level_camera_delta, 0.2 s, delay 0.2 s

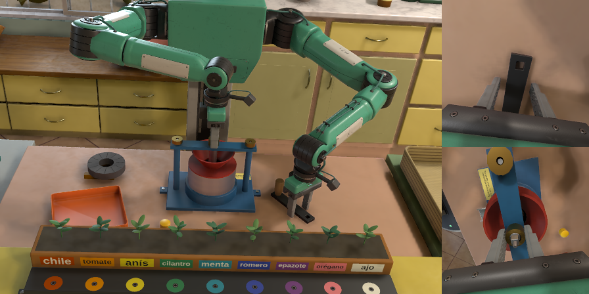R 34 820 1253, 1 100 0, 4 -1 -100, 30. L 291 998 1184, 0 100 1, -79 0 -62, 50. Base. Camera 1791, 4 56 83, 100 -6 0

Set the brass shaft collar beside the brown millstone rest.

R499483500500500500471 L500480500 B500500500
